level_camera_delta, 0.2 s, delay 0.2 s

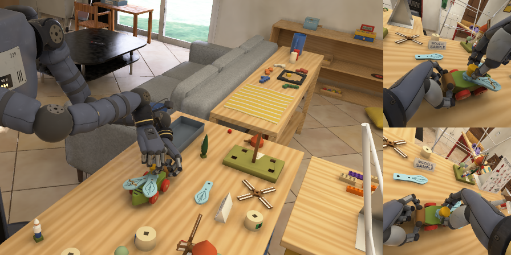R -44 686 952, -1 100 1, 53 1 -85, 26, tips 15 26 125, 24 68 126, 6 67 126, -10 40 66, -21 39 59. L -20 752 1001, -35 60 -72, -90 0 44, 26, tips 16 -20 107, 16 -77 108, 6 -45 62, -10 -43 56, -22 -42 51. Camera 781, 6 49 87, 99 -11 0

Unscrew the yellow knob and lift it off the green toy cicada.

R500500500500459500483t501515495i499491497m500493497r500500496l501500497 L500500500500500500485t502483493i502519494m500500500r500501500l500500500
